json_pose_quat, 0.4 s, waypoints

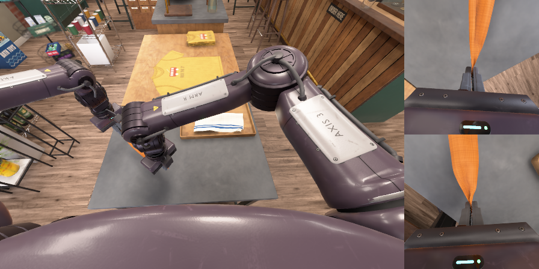R 330 143 97, 0 0 -100, 81 -59 0, 3. L 493 364 98, 0 0 -100, -81 59 0, 3. Base. Head 0 57. Camera 126 4 644, 54 0 -84, 0 -100 0
{"right": {"position": [0.330, 0.143, 0.097], "rotation": [0.000, 0.891, 0.454, 0.000], "gripper": 0.003}, "left": {"position": [0.493, 0.364, 0.098], "rotation": [0.001, -0.454, 0.891, 0.000], "gripper": 0.003}, "base": [0.000, 0.000, 0.000], "head": [0.000, 0.999]}

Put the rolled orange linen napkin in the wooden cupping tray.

{"right": {"position": [0.335, 0.134, 0.111], "rotation": [0.002, 0.891, 0.455, -0.002], "gripper": 0.000}, "left": {"position": [0.498, 0.356, 0.112], "rotation": [0.002, -0.455, 0.891, 0.001], "gripper": 0.000}, "head": [-0.008, 0.998]}
